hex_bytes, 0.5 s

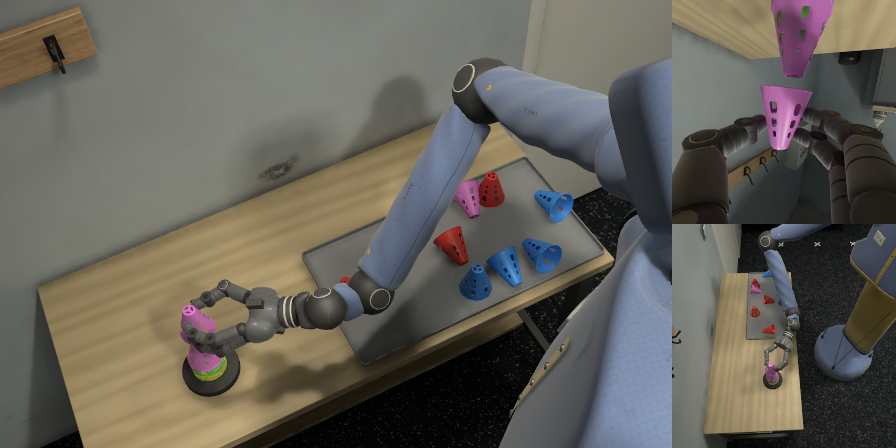R -377 1358 791, -97 21 8, -7 5 -100, 38, tips 0 -33 176, 15 32 178, -15 23 178. Base. Camera 1570, -6 80 59, 100 8 0

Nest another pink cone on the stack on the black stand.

80C81F83E8057F77F8D8C800800800800800800800800800800800800
